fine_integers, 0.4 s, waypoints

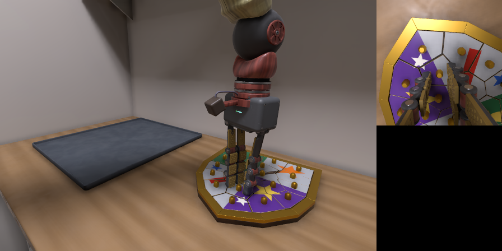R 498 -427 38, 0 0 -100, 60 80 0, 24. Base. Camera 127 -460 265, 88 37 -29, 39 -92 1
49813,-42683,3799,-9988,-29753,-9,2439,0,0,0

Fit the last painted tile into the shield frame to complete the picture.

49762,-42584,5109,-9991,-29753,-12,6438,-2,5,1
